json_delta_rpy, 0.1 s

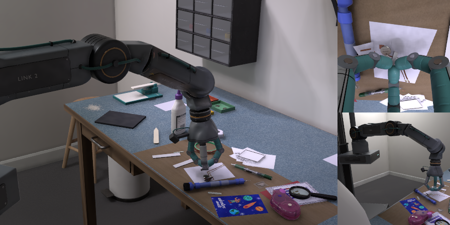R 653 -376 23, -2 -15 -99, 96 27 -6, 3, tips 0 -11 133, 8 6 133, -7 4 132. Camera -466 -712 651, 86 35 -37, 38 -92 1

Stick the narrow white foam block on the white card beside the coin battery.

{"arm": {"position": {"x": 0.3, "y": -0.2, "z": -2.6}, "rotation": {"roll": 1.0, "pitch": 0.5, "yaw": 2.8}, "grip": 0.00}}
